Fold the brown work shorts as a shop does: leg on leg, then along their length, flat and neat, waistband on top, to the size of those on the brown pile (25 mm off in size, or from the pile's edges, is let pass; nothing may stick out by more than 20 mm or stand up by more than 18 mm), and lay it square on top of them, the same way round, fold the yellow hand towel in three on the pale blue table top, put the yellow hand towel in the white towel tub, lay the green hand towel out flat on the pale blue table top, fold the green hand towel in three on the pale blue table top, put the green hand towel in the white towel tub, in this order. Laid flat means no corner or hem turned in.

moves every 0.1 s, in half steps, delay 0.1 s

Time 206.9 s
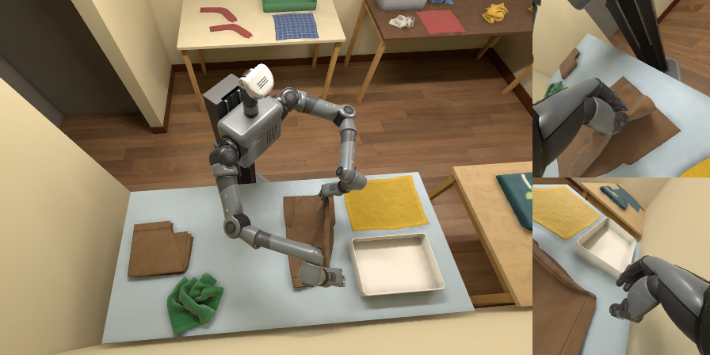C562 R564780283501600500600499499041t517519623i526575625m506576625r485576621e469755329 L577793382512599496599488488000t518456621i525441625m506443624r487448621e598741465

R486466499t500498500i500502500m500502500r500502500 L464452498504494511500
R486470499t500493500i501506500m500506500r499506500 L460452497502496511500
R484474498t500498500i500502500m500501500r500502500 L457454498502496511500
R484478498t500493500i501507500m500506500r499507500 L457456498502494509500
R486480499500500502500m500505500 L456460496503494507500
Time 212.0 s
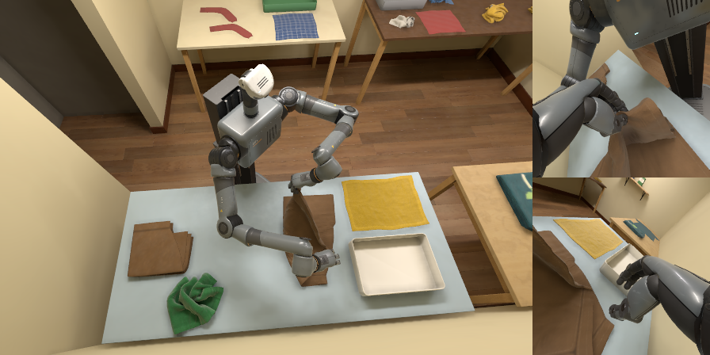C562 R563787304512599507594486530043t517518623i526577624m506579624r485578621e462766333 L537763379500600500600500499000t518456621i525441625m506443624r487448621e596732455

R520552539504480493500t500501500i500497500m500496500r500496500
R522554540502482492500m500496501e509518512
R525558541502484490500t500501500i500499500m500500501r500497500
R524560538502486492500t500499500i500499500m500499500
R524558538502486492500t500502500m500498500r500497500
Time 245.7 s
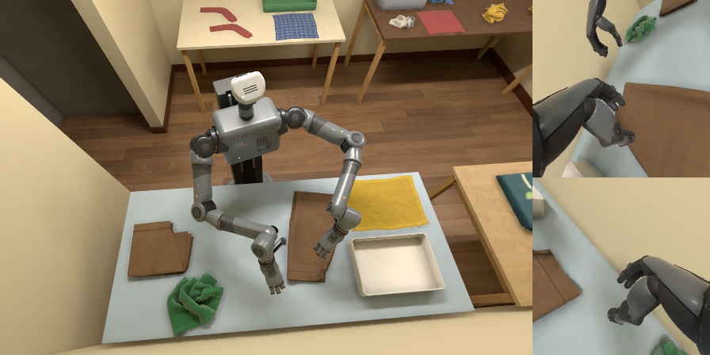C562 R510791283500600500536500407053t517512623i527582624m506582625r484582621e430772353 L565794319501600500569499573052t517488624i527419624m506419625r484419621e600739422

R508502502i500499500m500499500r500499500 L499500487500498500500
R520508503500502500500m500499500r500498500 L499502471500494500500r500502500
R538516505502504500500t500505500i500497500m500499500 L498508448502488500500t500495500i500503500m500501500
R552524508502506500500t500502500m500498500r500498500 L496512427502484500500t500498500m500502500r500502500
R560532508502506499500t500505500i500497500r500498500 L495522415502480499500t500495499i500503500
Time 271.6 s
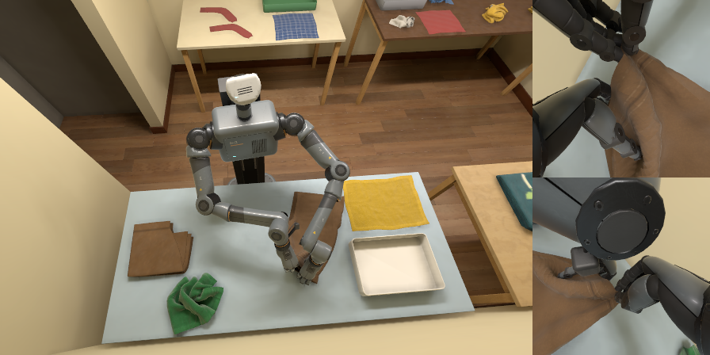C562 R527799301500600500541500409000t518544621i524555624m506554623r487550621e435768359 L547822299512596525548472583096t517511622i529396624m506396625r482396621e581749390

L506500510t500498501i500501501m500501500r500502500
L508500508t500499500i500499500m500501500r500501500
L509500506t500499501i500501501m500502500r500501500
L510500502
L510500500t500498501i500502501m500502500r500502500
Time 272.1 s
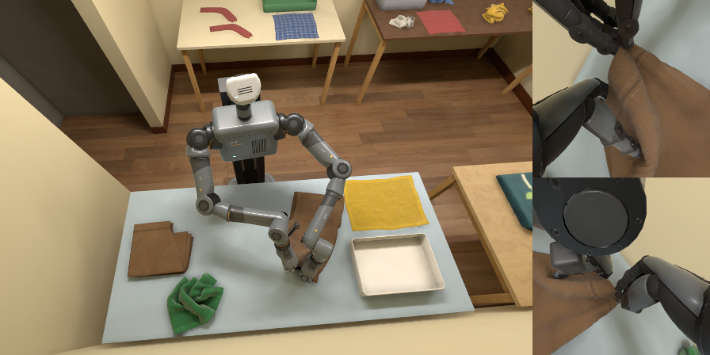C562 R527799301500600500541500409000t518544621i524555624m506554623r487550621e435768359 L549822301511596525548472583096t517511623i529396624m506396624r482396621e583749392

L511500498t500496501i500503501m500501500r500504500
L511500496t500488503i500507502m500503501r501506500
L511500496t500482503i499510502m500505500
L509500496t500477503i499512502m500507500r500503500
L510500494t500483501i500509501m500505500r500502500
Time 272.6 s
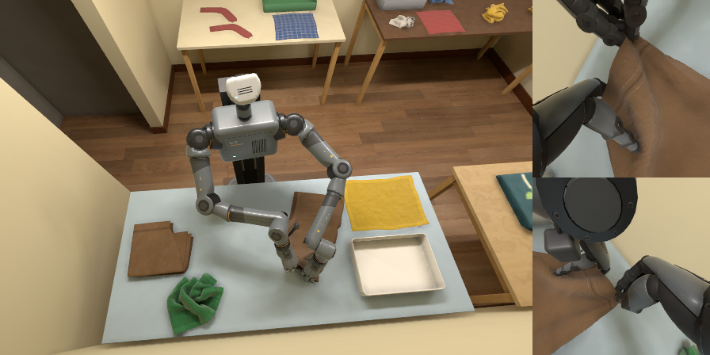C562 R527799301500600500541500409000t518544621i524555624m506554623r487550621e435768359 L552823300511596525548472583075t517495626i528406627m506401625r483402621e583749391

L510500494t500494500i500504500r500504500
L510500494t500505499i500499499
L508500494t500511499i501496499m500499500r500503500
L508500494t500510499i501495499
L507500496t500509499i501495499m500498500r500499500
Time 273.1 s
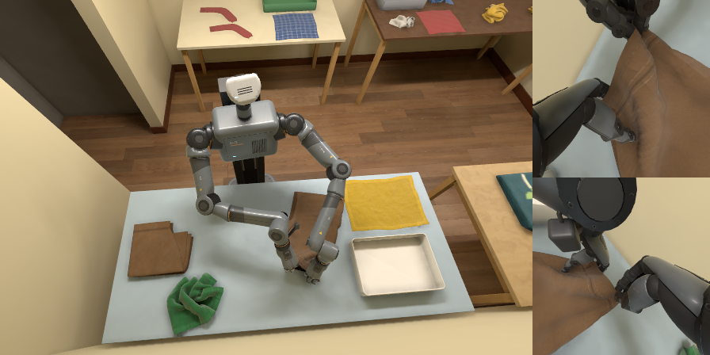C562 R527799301500600500541500409000t518544621i524555624m506554623r487550621e435768359 L554823298511596525548472583068t517492626i528409626m506404625r483406621e582749390

L505500497t500510499i501494499m500497500r500496500
Lt500510498i501494499r500495500
Lr500496500
L500498500
hold
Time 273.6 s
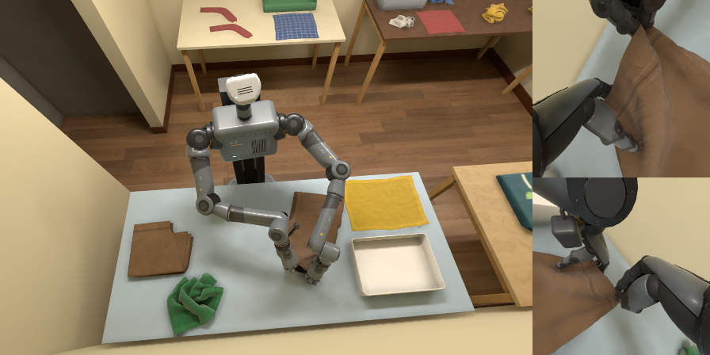C562 R527799301500600500541500409000t518544621i524555624m506554623r487550621e435768359 L555823298511596525548472583087t517504624i528401625m506401625r483401621e582749390

Lt500501500
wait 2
Lt500499500r500501500
R500500500 L500498502500498498500t500497501i500501501r500505500
L499498504500496498500t499500500i500500499r500501500
R500502500 L501496504500496498500t500499500i500501500r500503500
L501496504500496498500t500488502i500506501m500503500
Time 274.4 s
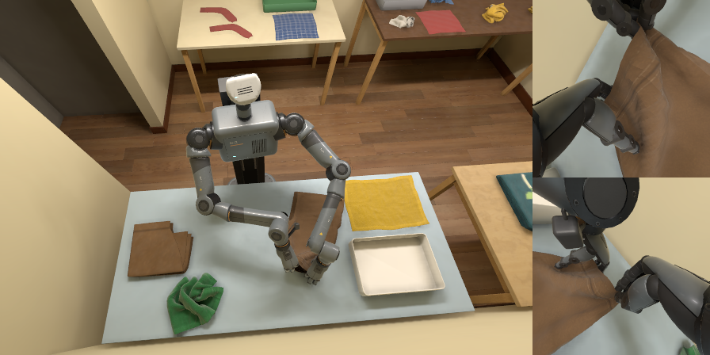C562 R528799301500600500541500409000t518544621i524555624m506554623r487550621e435768359 L555822298512596526546472584086t517504624i528402625m506401625r483403621e582749390

R500504500500498500500 L499496504502496499500t500499500i500502500
R498504500 L500496502502496499500t500500499m500500499r500502500
R498506500 L500494502500494498500t500493500i500504500m500502500
R499504498 L500494502500494498500t500502499i500501500m500503500r500503500
R500504498 L500494502t500499499i500503499m500505500r500504500
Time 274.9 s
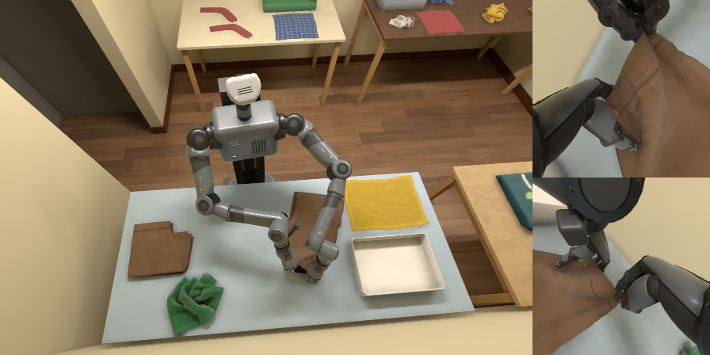C562 R527801300500600500542500409000t518544621i524555624m506554623r487550621e435768359 L556821299512595527542470586075t517497625i528406625m506404625r483406621e583748391

R500504498500502500500 L500492500t500501499i500502499m500505500r500504500e501490496
R500506500 L500492500t500497500i500503500m500505500r500505500
R498506500500502500500 L500492500t500496500i499506500m500505500r500505500
R499508498 L500492500t500496500m500505500r500505500
R499508498500502500500 L500490500t500496500i500505500m500505500r500504500
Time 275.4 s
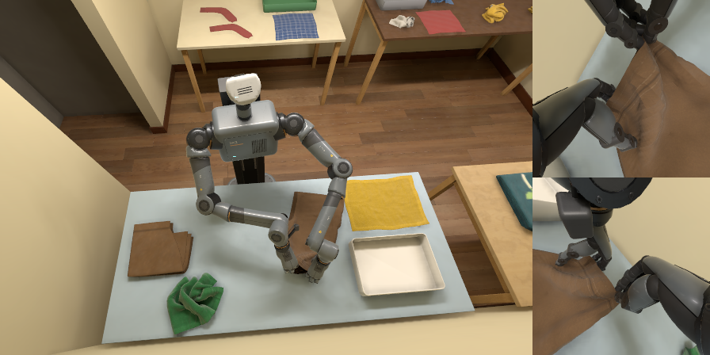C562 R527802300500600500541500409000t518544621i524555624m506554623r487550621e435768360 L556819299512595528541470586067t517496624i527412625m506412625r484413621e583746391

R499508498 L500490500t500496500i500505500m500505500r500505500
R499508498500502500500 L500490500t500496500i500505500m500505500r500504500
R499508498 L500490500t500496500i500505500m500505500r500504500
R499508498500502500500 L500490500t500496500i500504500m500504500r500503500
R500506498 Lt500496500i500503500m500503500
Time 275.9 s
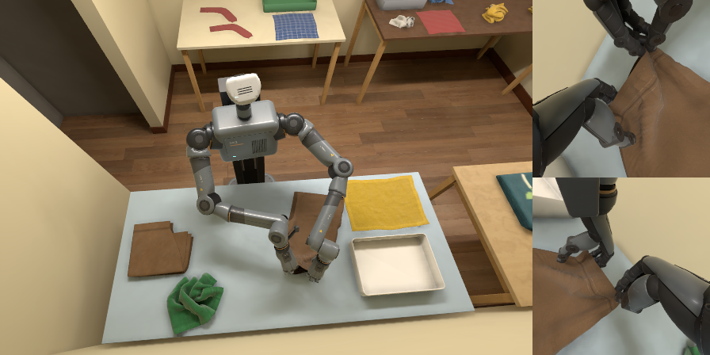C562 R527805299500600500539500408000t518544621i524555624m506554623r487550621e436769360 L556817299512595528541470586054t517490624i527419625m506419625r484420621e584745391

L500496500t500496500
R500500500 Lt500496500i500503500m500502500r500505500
Lt500501500i500501500m500501500r500503500
Lt500499500m500499500r500499500
Lm500499500
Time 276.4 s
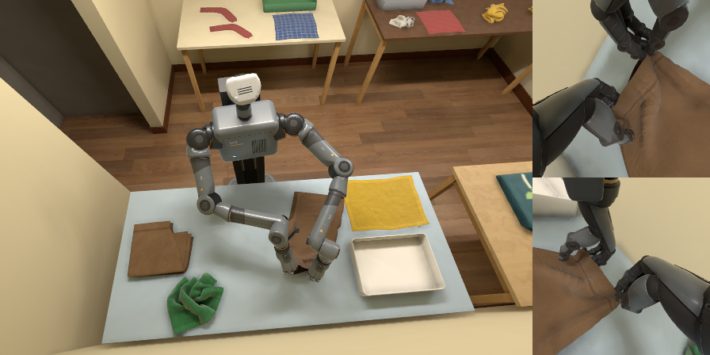C562 R527806299500600500539500408000t518544621i524555624m506554623r487550621e436769360 L556816299512595528541470586048t517486624i526422625m506422625r485423621e584745391

hold
hold
L498500500t500499500i500501500m500501500r500501500
L499500498t500496500i500502500r501506500
L499500496t501485498i499508499m500504499
L497500495t500496500i500505500m500505500r500503500
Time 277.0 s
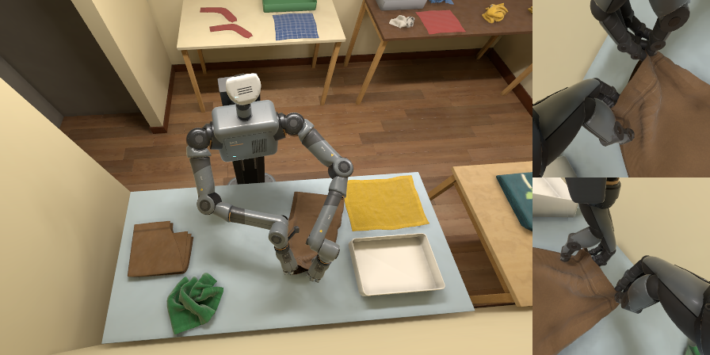C562 R527806299500600500539500408000t518544621i524555624m506554623r487550621e436769360 L555816298512595528541470586040t517480624i526425625m506423624r485426621e583745390

L497502497t499497500i500505500m500505500r500504500
L499502498t499499500i500504500m500504500r500505500
L499500498i500505500m500505500
L499500496t500497500i500505500m500505500r500505500
L497500495t500497500i500504500m500505500r500504500
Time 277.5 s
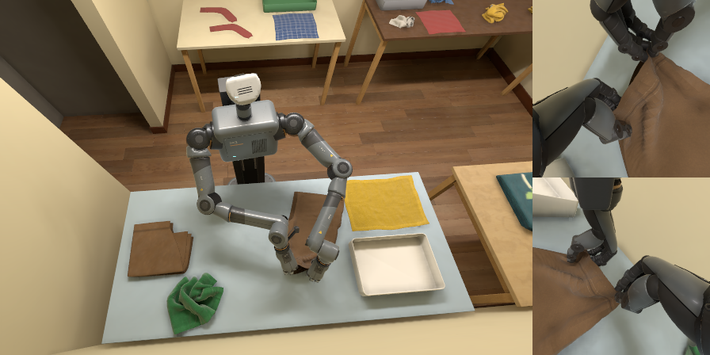C562 R527806299500600500539500408000t518544621i524555624m506554623r487550621e436769360 L555817297512595528541470586027t517475623i525432625m506431624r486432621e582746389

L497500495i500505500m500505500r500505500
Lt500497500i500504500m500505500r500504500
L499502498t500497500i500503500m500504500
Lt500497500i500505500m500505500r500504500
R500500500 Lt500496500i500505500m500505500r500505500
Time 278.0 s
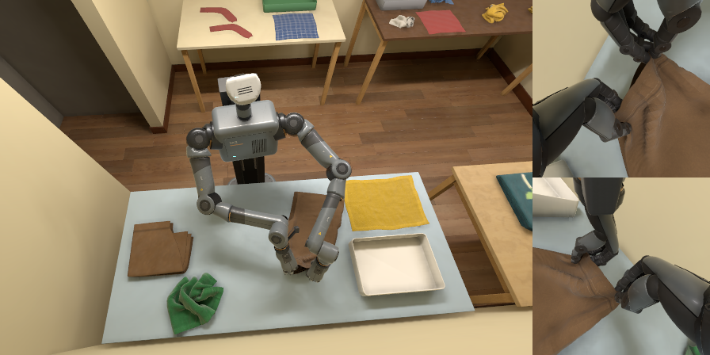C562 R527806299500600500539500408000t518544621i524555624m506554623r487550621e436769360 L554817296512595528541470586017t517471623i525438625m506438625r486438621e581746388

Lt500496500i499506500m500505500r500505500
Lt500496500i499506500m500505500r500505500
Lt500496500i499506500m500505500r500505500
Lt500496500i499507500m500506500r500505500
Lt500495500i499507499m500506499r500505500
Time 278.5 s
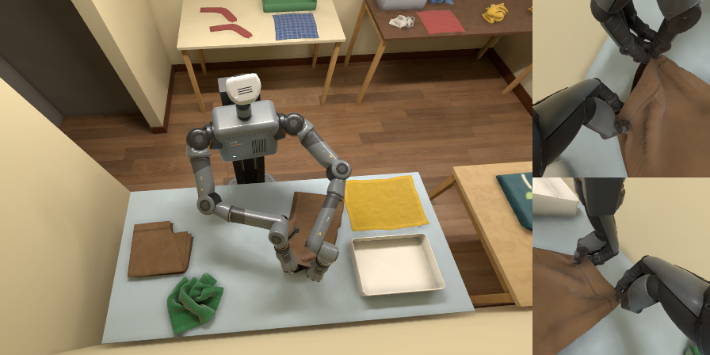C562 R527806299500600500539500408000t518544621i524555624m506554623r487550621e436769360 L554817296512595528541470586006t517467624i524445626m506445625r487446621e581746388

Lt500494500i499507498m500507499r500505500
Lt500497499m500507499r500505500
Lt501483495i499511496m500506497
Lt503470488i499518492m500509494
Lt504461482i498522489m500512493
hold
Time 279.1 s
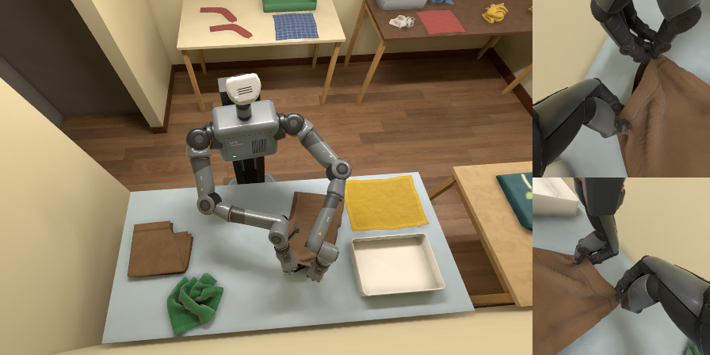C562 R527806299500600500539500408000t518544621i524555624m506554623r487550621e436769360 L554817296512595528541470586002t517466624i524449625m506447626r487452621e581746389

hold
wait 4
R500496502 L500494502
R499494504500502498500 L501490504498498500500
R498490508 L502480509496498501500
R499486512500504500500 L503474513493498503500
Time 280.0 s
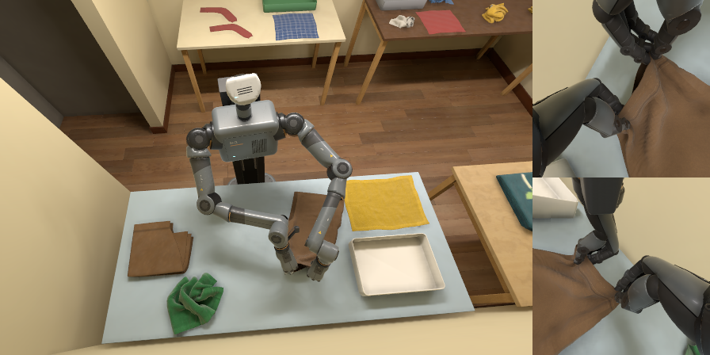C562 R527804300501600500538500408000t518544621i524555624m506554623r487550621e436769360 L555815297512596526540471587002t517466624i524449625m506447626r487452621e583745390

R499480514 L505466515493496504500
R501478515500504500500 L504462519491496504500
R499480514500506500500 L504460519491496504500
R500478516500506500500 L504460517491496504500
R500478516 L504460517490496506500
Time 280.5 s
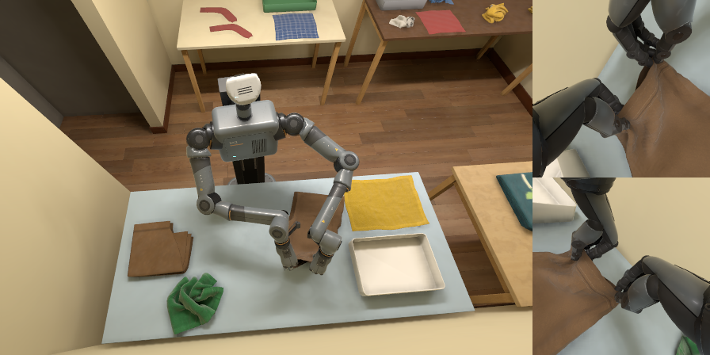C562 R527799303501600500534500406000t518544621i524555624m506554623r487550621e436769360 L556805302508598518538480591002t517466624i524449625m506447626r487452621e591741399

R501478515500504500500 L506462518491496504500e525478533
R499480514502506500500 L506460518491494504500e522476528
R500480516 L504460517491494504500
R501480515500504502500 L505466515491496504500
R499482512 L503470513493498504500
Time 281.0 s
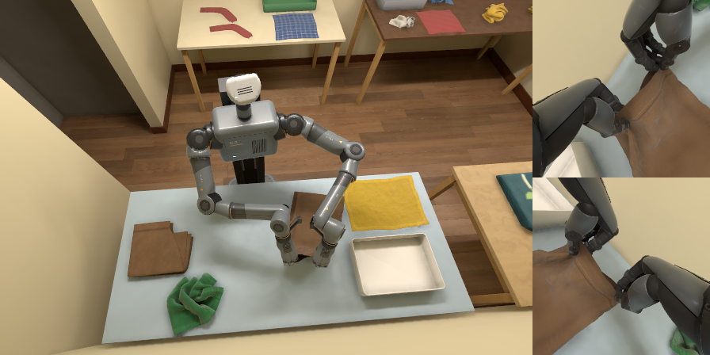C562 R527793307500600500530500405000t518544621i524555624m506554623r487550621e437769360 L557795306503600509534490594002t517466624i524449625m506446626r487452621e598736407

R500488508500502500500 L502480511495498503500
R499494504 L503486507
hold
hold
hold
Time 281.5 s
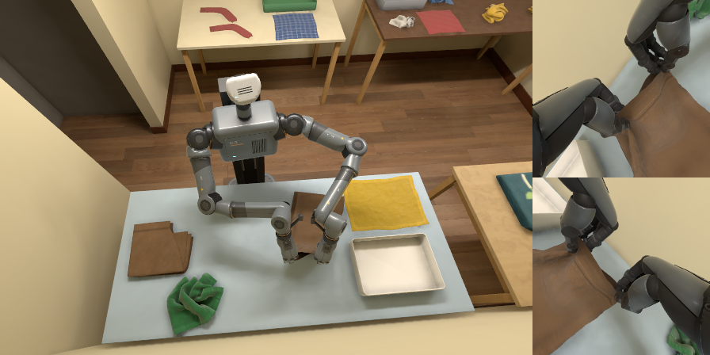C562 R527792309500600501529500404000t518544621i524555624m506554623r487550621e437769360 L557792308502600507533492594002t517466624i524448625m506446626r487452621e599735410

hold
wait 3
R498492508 L496494509498500500500
R496480518e493496496 L493488521496500501500
R494464534e491494494 L489480539493498503500
R492452545 L483472554493498503500
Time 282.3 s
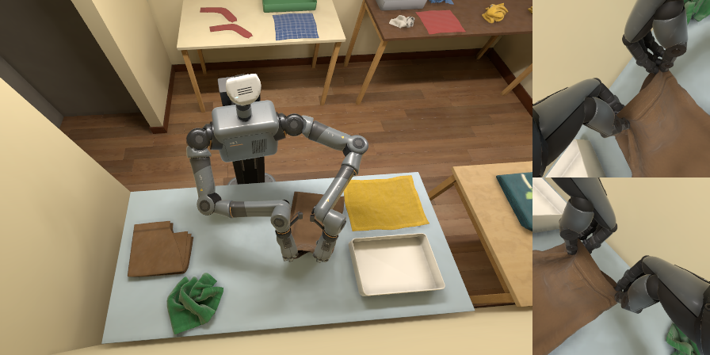C562 R527788312500600500529500404000t518544621i524555624m506554623r487550621e436768360 L556790312501600504532495594002t517466624i524449625m506446626r487452621e601733415

R490446551500498502500 L482464561493498503500
R490444553 L482460559493498503500
R488444553500498500500 L483458558496498501500
R488446553500496500500 L483456554500496500500
R486448552500496502500 L484452550
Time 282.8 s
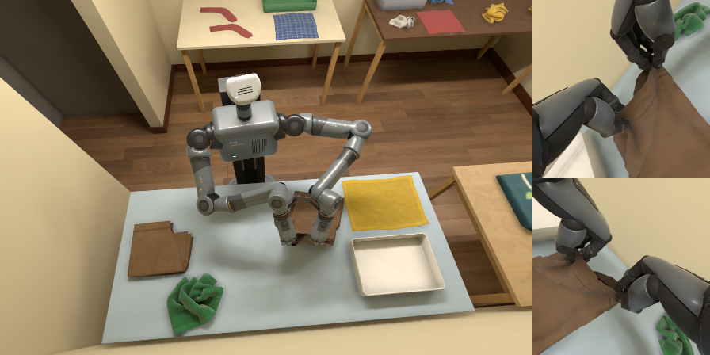C562 R524773326500600500531500405000t518544621i524555624m506554623r487550621e436768359 L552779328500600499530500596002t517466624i524449625m506446626r487452621e605724429

R487450548500496502500 L488452544501498502500
R489464537e501488494 L492462533
R495478523502498500500e496484491 L495476521500498500500
R498490510 L498490510
R498496501 L498496501502500500500
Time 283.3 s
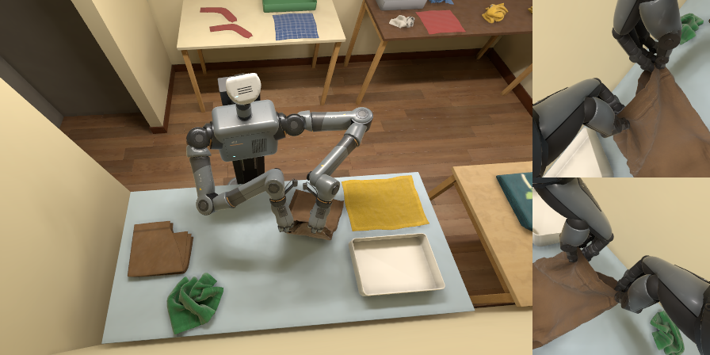C562 R521764335500600500533500406000t518544621i524555624m506554623r487550621e436765358 L550771336500600499528501596002t517466624i524449625m506446626r487452621e605716436

L500498498
hold
hold
R500494500 L498494501
R500486500e498486500 L498486500e500484500
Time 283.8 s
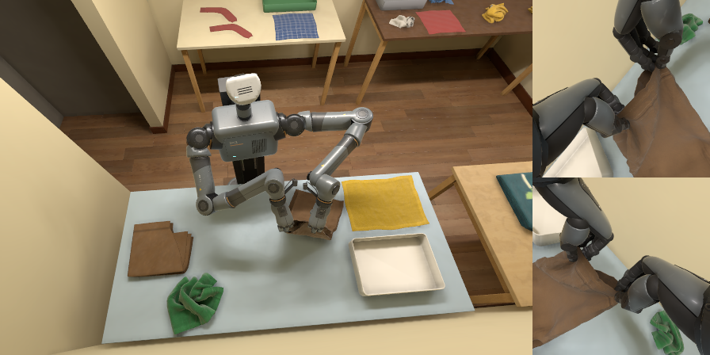C562 R521764335500600500533500406000t518544621i524555624m506554623r487550621e437765358 L549770336500600500528500596002t517466624i524449625m506446626r487452621e605716436

R500476500e498476500 L500476500e500472500
R498468500e498468500 L500468500e500464500
R498460501e500464500 L500460502e500462500
R500450502e502456499 L500452502e500458502
R500450500e502456499 L500452502e500456502
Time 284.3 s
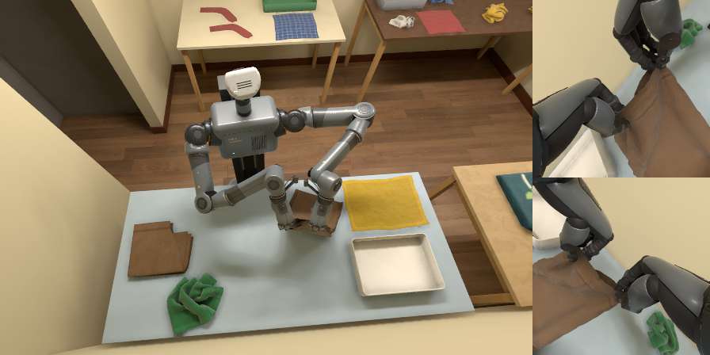C562 R521754335500600500533500406000t518544621i524555624m506554623r487550621e437755358 L550761336500600500528500596002t517466624i524449625m506446626r487452621e604707436

R500454500e500458498 L500452500e500458500
R500462500e498460500 L498460500e500462500
R500462500e498462500 L498462500e500460500
R498462500e500464502 L498462500e500462500
R500460502e500462500 L500460500e500462500
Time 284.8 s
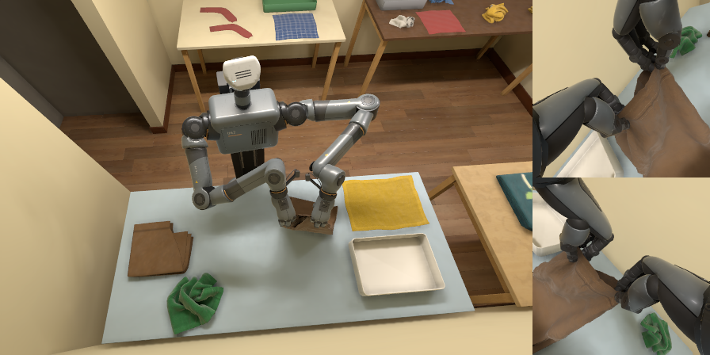C562 R521743335500600500533500406000t518544621i524555624m506554623r487550621e437744357 L549749335500600500528500596002t517466624i524449625m506446626r487452621e604696436

R500460502e500462500 L500460500e500462500
R500462500e498462500 L500462500e500462500
R500462500e498462501 L500462502e500462500
R500460500e498460501 L500458502e500458502
R500456502e500458500 L500456500e500456500
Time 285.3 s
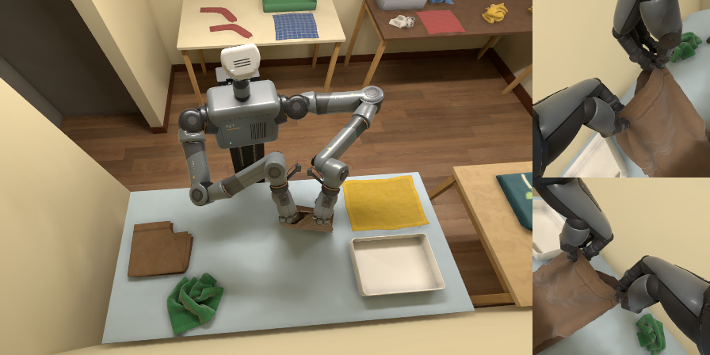C562 R521732335500600500533500406000t518544621i524555624m506554623r487550621e437733358 L550738336500600500528500596002t517466624i524449625m506446626r487452621e604685436

R498454501e500458500 L498454500e500456500
R498454501e500458500 L498454500e500456500
R500460500e498458500 L500460502e500458500
R500458500e498458500 L500458502e500458502
R500458500e500458500 L500456500e500458500
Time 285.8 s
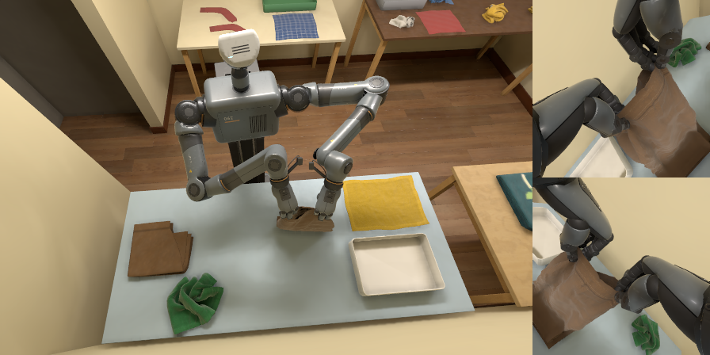C562 R521720335500600500533500406000t518544621i524555624m506554623r487550621e437722357 L550727336500600500528500596002t517466624i524449625m506446626r487452621e604673436

R500460502e498460500 L500458500e500460500
R500460502e500462500 L500460502e500460500
R498458500e500462500 L498458501e500460500
R498460500e498462500 L498460500e500462500
R500462500e498462500 L500462500e500462500
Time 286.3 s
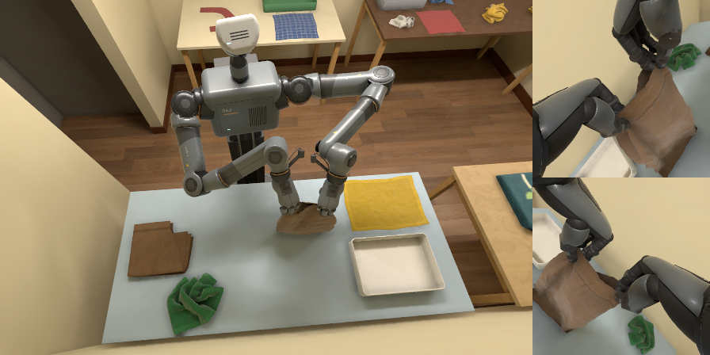C562 R521709335500600500533500406000t518544621i524555624m506554623r487550621e437711357 L549716336500600500528500596002t517466624i524449625m506446626r487452621e604662436

R500462502e500462502 L500462500e500462500
R500468502e495464503 L500466500e500462500
R500476502e493470503 L500474502e500468500
R500486500e496482501 L500484502e500480500
hold
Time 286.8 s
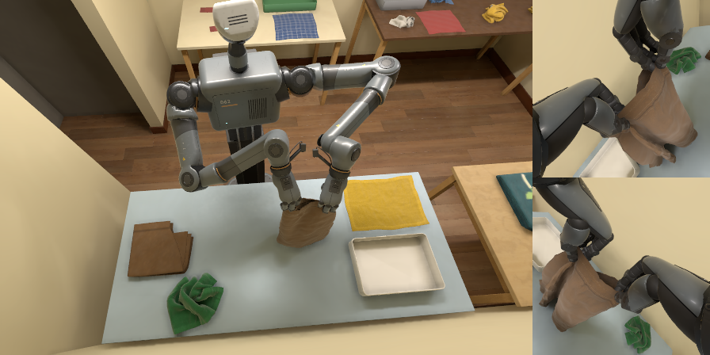C562 R521702335500600500533500406000t518544621i524555624m506554623r487550621e436702358 L550708336500600500528500596002t517466624i524449625m506446626r487452621e605653436

R498498500
hold
hold
hold
hold
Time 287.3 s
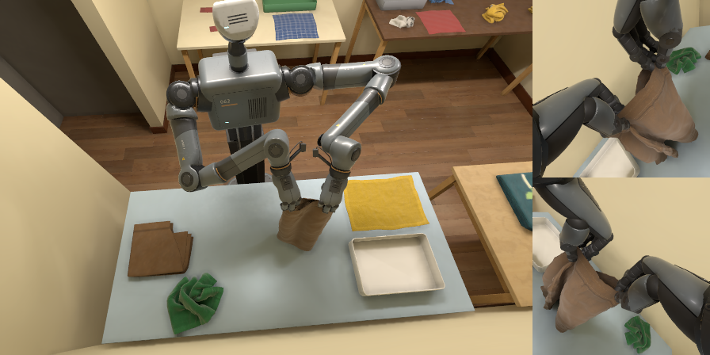C562 R521702335500600500533500406000t518544621i524555624m506554623r487550621e436702358 L550708335500600500528500596002t517466624i524449625m506446626r487452621e605653436

hold
hold
hold
hold
hold
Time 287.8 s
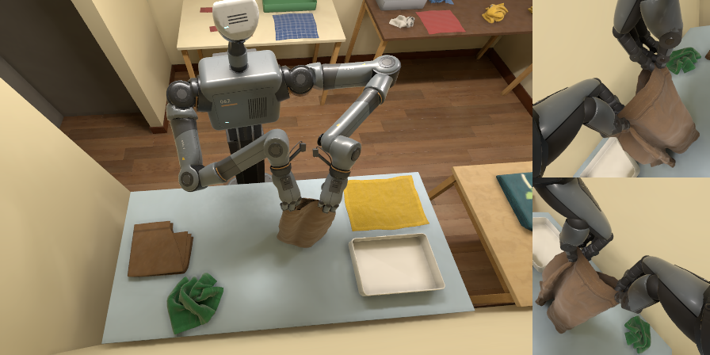C562 R521702335500600500533500406000t518544621i524555624m506554623r487550621e436702358 L550708335500600500528500596002t517466624i524449625m506446626r487452621e605653436

hold
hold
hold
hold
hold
